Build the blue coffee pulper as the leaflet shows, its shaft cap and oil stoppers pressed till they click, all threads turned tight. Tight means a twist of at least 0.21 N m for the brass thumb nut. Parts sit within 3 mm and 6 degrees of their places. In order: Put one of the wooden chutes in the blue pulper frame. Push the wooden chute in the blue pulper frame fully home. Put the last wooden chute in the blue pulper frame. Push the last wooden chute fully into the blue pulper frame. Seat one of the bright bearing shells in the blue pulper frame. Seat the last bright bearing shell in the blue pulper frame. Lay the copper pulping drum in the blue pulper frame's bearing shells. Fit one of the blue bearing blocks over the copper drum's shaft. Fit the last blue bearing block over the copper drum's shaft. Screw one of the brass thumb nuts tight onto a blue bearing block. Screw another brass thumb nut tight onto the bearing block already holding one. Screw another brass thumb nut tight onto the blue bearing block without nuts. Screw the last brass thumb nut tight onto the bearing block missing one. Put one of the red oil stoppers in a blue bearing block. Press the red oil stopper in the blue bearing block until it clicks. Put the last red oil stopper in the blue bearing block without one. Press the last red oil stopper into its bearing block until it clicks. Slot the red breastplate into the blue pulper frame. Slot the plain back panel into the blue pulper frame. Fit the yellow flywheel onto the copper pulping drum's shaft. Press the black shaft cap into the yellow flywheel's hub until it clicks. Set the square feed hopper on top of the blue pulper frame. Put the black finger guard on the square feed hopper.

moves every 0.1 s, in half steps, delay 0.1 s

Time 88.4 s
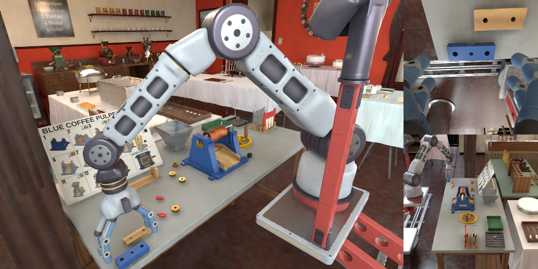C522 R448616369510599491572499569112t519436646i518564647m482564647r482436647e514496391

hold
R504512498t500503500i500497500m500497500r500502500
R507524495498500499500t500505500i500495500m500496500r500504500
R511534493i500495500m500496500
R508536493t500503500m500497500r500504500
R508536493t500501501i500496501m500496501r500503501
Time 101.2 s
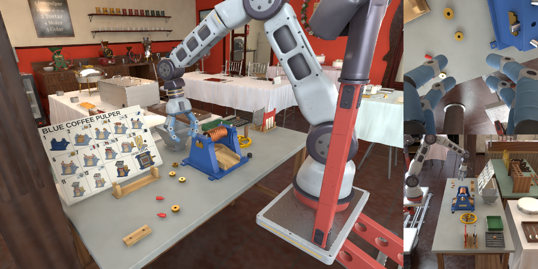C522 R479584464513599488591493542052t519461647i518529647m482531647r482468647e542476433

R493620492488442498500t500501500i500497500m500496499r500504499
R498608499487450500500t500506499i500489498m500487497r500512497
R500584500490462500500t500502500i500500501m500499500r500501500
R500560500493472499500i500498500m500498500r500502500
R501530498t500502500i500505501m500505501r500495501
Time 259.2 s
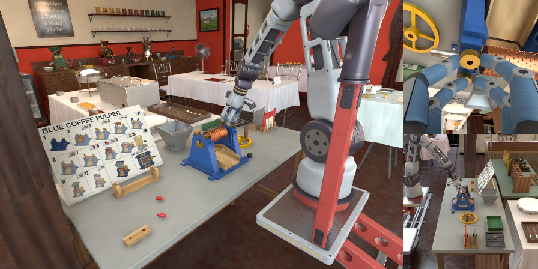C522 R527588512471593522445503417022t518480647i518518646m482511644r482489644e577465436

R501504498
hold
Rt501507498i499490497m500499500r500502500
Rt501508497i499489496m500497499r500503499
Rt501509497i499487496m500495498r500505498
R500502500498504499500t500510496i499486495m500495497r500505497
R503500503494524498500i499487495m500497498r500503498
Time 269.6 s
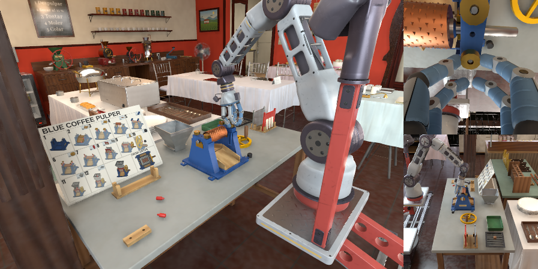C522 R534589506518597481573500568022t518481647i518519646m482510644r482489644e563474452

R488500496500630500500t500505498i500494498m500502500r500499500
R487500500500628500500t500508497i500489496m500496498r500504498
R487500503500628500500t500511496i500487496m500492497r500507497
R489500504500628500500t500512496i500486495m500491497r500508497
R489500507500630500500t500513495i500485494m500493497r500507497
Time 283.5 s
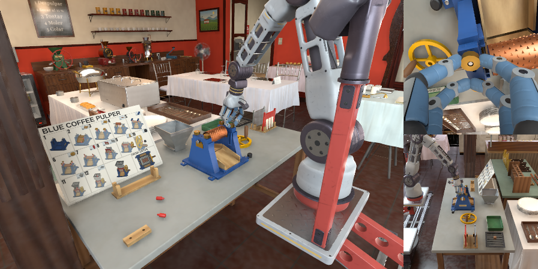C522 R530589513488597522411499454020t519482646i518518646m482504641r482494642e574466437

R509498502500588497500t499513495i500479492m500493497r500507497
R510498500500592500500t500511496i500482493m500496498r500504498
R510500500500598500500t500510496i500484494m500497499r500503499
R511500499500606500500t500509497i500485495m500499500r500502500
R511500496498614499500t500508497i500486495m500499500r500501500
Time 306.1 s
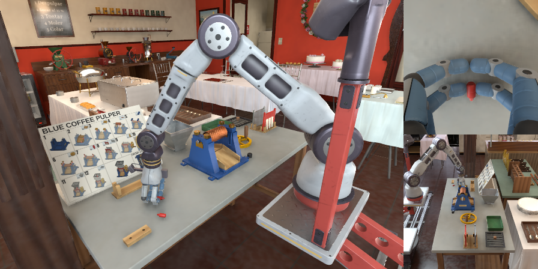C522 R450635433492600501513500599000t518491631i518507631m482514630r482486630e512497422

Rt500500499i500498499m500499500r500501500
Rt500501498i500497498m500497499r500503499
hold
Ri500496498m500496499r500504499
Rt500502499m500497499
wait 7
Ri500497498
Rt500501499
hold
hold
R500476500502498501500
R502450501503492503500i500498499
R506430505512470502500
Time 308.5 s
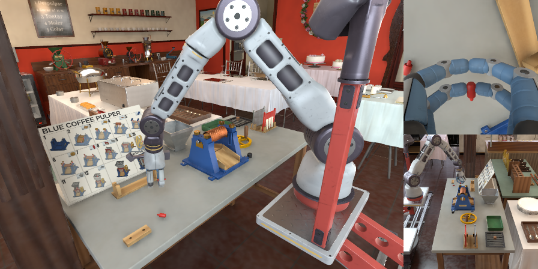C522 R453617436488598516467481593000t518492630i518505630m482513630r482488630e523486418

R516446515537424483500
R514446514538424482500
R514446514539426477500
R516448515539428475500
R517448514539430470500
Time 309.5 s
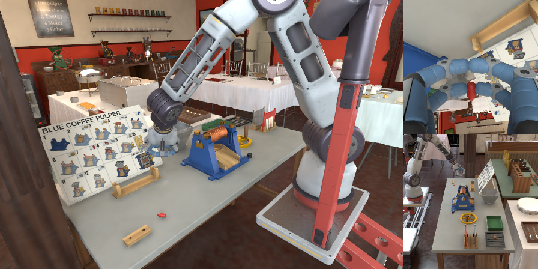C522 R460589444479581555403491478000t518492630i518505630m482513630r482488630e541473409

R519458521543442453500
R521462522543444453500
R523468526543446450500
R527472527544448445500
R529478531545452444500
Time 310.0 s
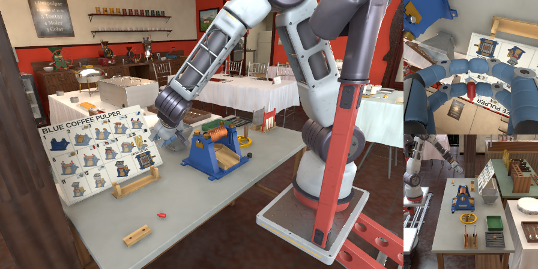C522 R465578450476565572432542439000t518492630i518505630m482513630r482488630e547471407

R530482532546456442500
R534490538545458441500
R535496539545462438500t500501499
R539500541546464437500
R539502541547468435500
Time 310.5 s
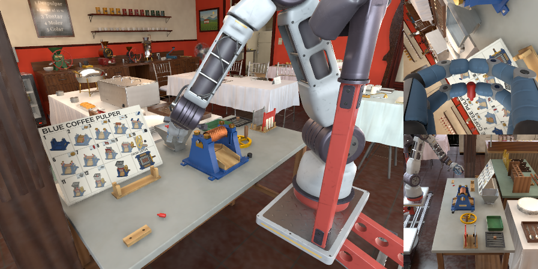C522 R473574459474547584489585449000t518492630i518505630m482513630r482488630e547470408

R539504544546472434500
R539506544547474432500
R539506544545478431500
R539506544546480430500
R539506544546486430500
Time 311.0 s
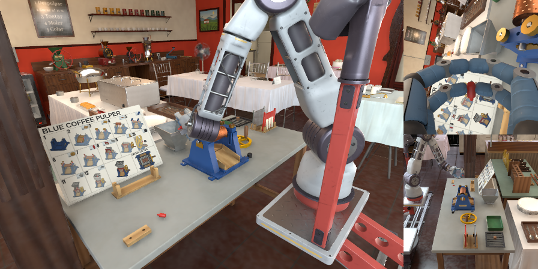C522 R483574470473526593550586490000t518492630i518505630m482513630r482488630e541473411

R539508544546488430500
R537510543546492430500
R539510544545496428500
R537514543544500430500
R534518538540502437500
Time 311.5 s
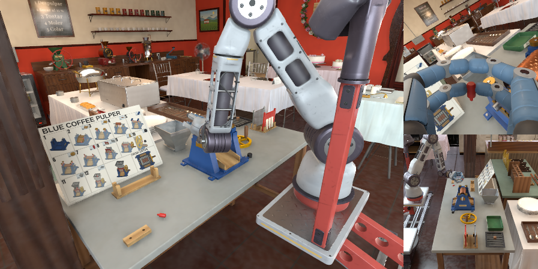C522 R492576482474504596590538523000t518492630i518505630m482513630r482488630e529481418

R523532526528502459500
R511540512515500479500
R503532505
hold
hold
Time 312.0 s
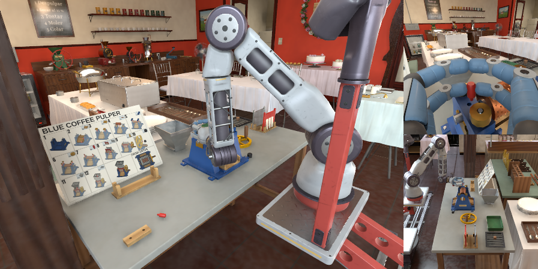C522 R497582487474492596596502527000t518492630i518505630m482513630r482488630e517493426

hold
R495502496
R491504495501500498500t500502499
R491506498
R496506502
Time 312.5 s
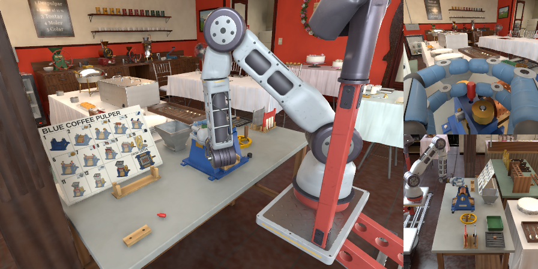C522 R496583487474492596596501527000t518492630i518505630m482513630r482488630e516494426

R499506502
R499504502
R499504502
R500502503
R500504503
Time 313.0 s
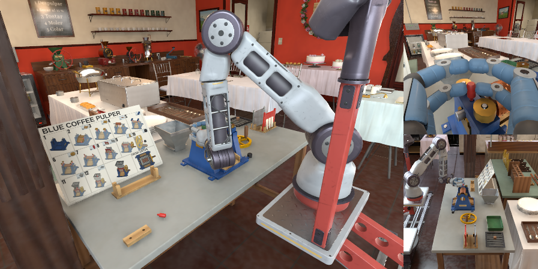C522 R496584487474492596596501527000t518492630i518505630m482513630r482488630e515495427

hold
R500504500
R500504500
R498506499
R500506500
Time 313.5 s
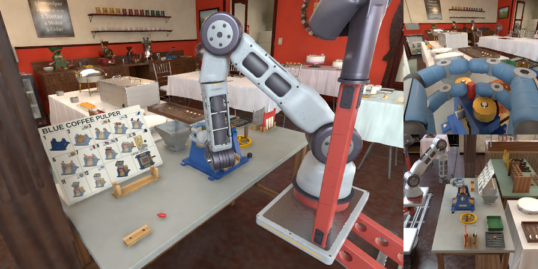C522 R496585488474492596596501527000t518492630i518505630m482513630r482488630e514496427

hold
Rt500501499
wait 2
Rt500500499i500500499m500498499r500502499
Rt500496500i500506500m500501500r500499500
Rt500490500i500513500m500505500r500495500
Rt500489501i500514501m500506500r500494500
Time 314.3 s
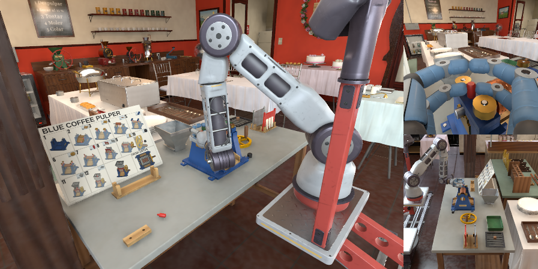C522 R496586488474492596596501527001t518490630i518507630m482514630r482487631e513497427

Rt500493500r500494500
R498498499t500497500r500497500
R500486500t501500500i500501500
R502474501t500500501
R510470503t500501500
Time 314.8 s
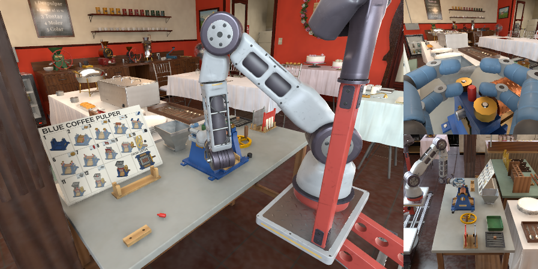C522 R496585488474492596596501527023t518480630i518519631m482519630r482481630e514496427

R518478507
R527488511
R527496511
R518498507
R507500503
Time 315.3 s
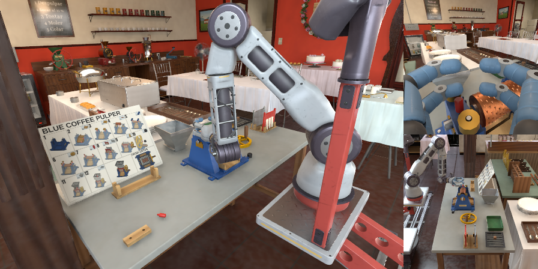C522 R500580490474492596596501527022t518481630i518519631m482519630r482481630e519491429

hold
hold
hold
R500502500
R500504500
R500508500
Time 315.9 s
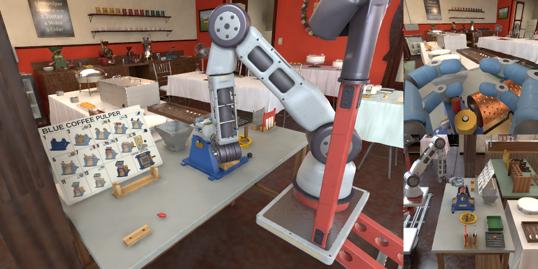C522 R501580490474492596596501527022t518481630i518519631m482519630r482481630e519491429

R500508500
R500508500
R500506500
R500508500
R500508500
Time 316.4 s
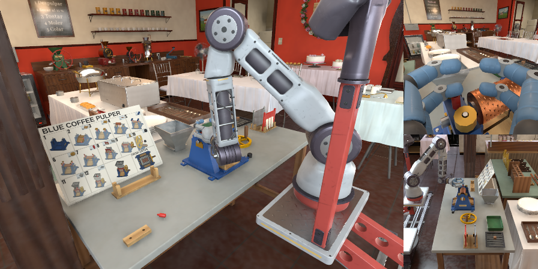C522 R501582490474492596596501527022t518481630i518519631m482519630r482481630e518493430

R500508500
R500508500
R500510500
R501512498
R501516498
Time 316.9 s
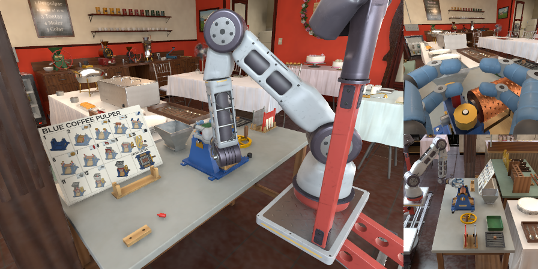C522 R501583490474491596596502527022t518481630i518519631m482519630r482481631e517494430

R500518500
R500516500
hold
R499502502500500500500
R500502500500500497500
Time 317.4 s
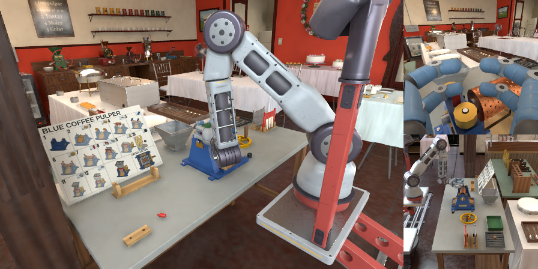C522 R501584490474491596596503527022t518481630i518519631m482519630r482481631e516495430

R500502500
Rr500499500
hold
hold
R498490499500510500500t500498500i500502500m500502500r500497500
R497476495500524503500
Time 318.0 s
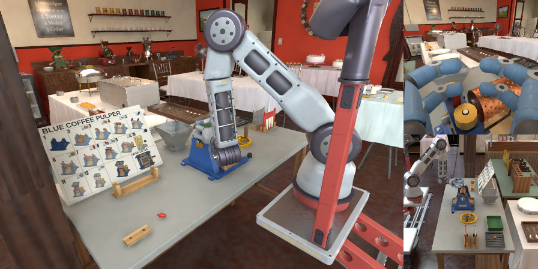C522 R501583490474492596596503527021t518481630i518519631m482519630r482481630e517494430

R492470481496542512500r500497500
R490478464485556521500r500499500
R488492439475564531500
R487504420466564536500
R483512409462560541500
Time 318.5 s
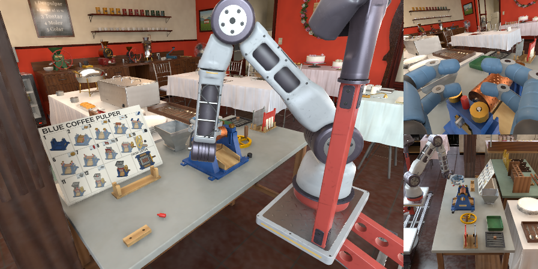C522 R501579484511500599598516490025t518479630i518521631m482521630r482478630e520488418

R481512405460558547500
R473512403460556550500
R467512401460556550500
R461524399458552549500
R456538398458548549500
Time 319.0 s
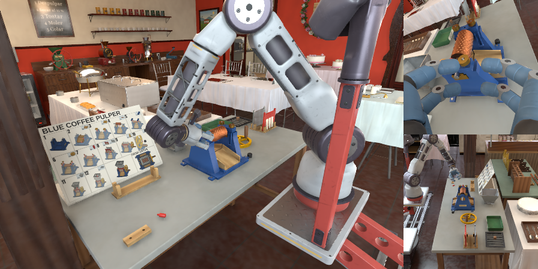C522 R497583459547543577569537438025t518479630i518521631m482521630r482478630e527483410

R454552398458542546500
R453564403459538544500
R452572407462536544500
R448576412465536541500
R447578416467538540500
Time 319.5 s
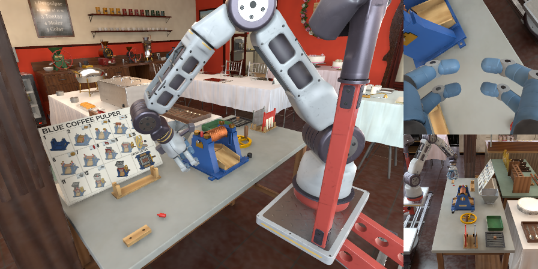C522 R486596435545579542532530410025t518479630i518521631m482521630r482478630e527482409

R446582420470540540500
R448580427473542540500
R451576437476542537500
R460560455482536532500
R471544472487528523500
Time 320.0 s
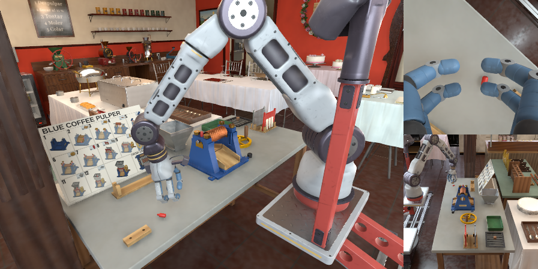C522 R471617412520598506489508401025t518479630i518521631m482521630r482478630e522486409

R484526487493516512500
hold
hold
hold
hold
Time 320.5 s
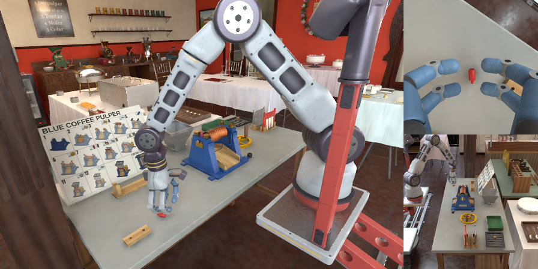C522 R467623408510599498476501403025t518479630i518521631m482521630r482478630e520488409

R501514498500500503500
R501530496
R502540494500500503500
R503540497
R504538498
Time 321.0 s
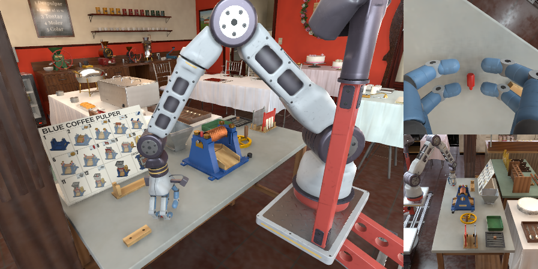C522 R467629407509600498476500403025t518479630i518521631m482521630r482478630e518490409

R503534500
R501520498
R500508500
hold
hold
Rt500504501i500496500m500497501r500503501
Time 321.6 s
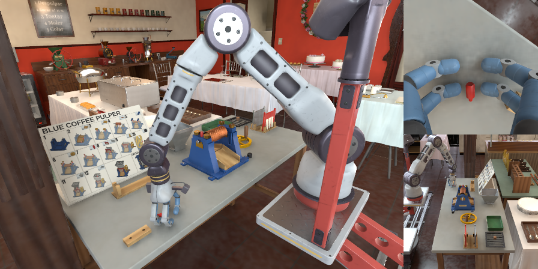C522 R467635407508600498476500403025t518479630i518521631m482521630r482479630e514493408

Rt500505501i500495500m500496501r500504501
Rt500505500i500495500m500496501r500504501
Rt500504499i500495499m500495500r500505500
Ri500495500m500495500r500505500
Rt500502500i500495500m500495500r500505500
Rt500502500i500495500m500495500r500505500
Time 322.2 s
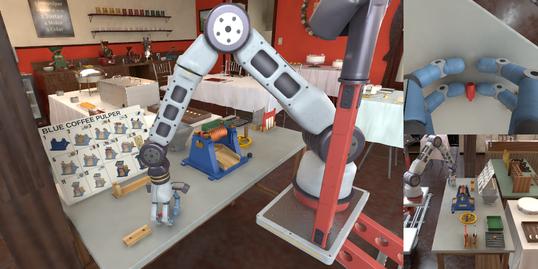C522 R467635407508600498476500403013t518486630i518514630m482515630r482484630e514493408

Rt500503500i500495500m500495500r500505500
Rt500504500i500495500m500501500r500499500
Rt500504500i500495500m500501500r500499500
Rt500504500i500495500
Rt500504500
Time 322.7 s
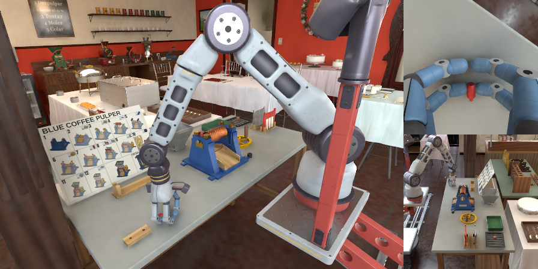C522 R467635407508600498476500403001t518490630i518507631m482513630r482486630e514493408

Rt500504500
Rt500504500
Rt500501498i500496497m500497499r500503499
Rt500500498
Rt500501498i500494497m500496499r500504499
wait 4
Ri500496498
Rt500502499i500497498
hold
hold
hold
R500478500t500501499
R502452507498504499500
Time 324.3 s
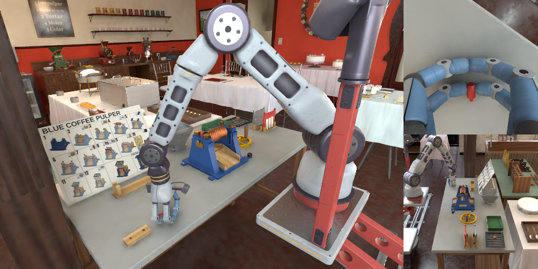C522 R467635407508600498476500403000t518492631i518504631m482512630r482487630e514493408

R510424529495518493500i500497498
R521414553490536487500
R532404569485550480500
R541400574479558478500
R545396572475560477500
